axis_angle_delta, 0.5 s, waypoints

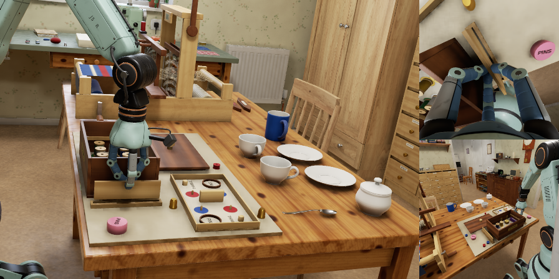R 291 -240 69, 0 0 -100, -94 -35 0, 2, tips 0 -10 144, 10 6 146, -6 1 144. Base. Camera -51 -1200 524, 47 83 -31, 88 -45 12

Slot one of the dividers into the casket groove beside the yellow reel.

position: 0.1 1.4 9.1; rotation: 0.02 -0.01 1.00 15.5; gripper: 0.0; thumb: 0.0 1.0 -0.6; index: -1.9 -1.2 -1.3; middle: 1.5 -0.6 -1.0
base: 0.0 0.0 0.0
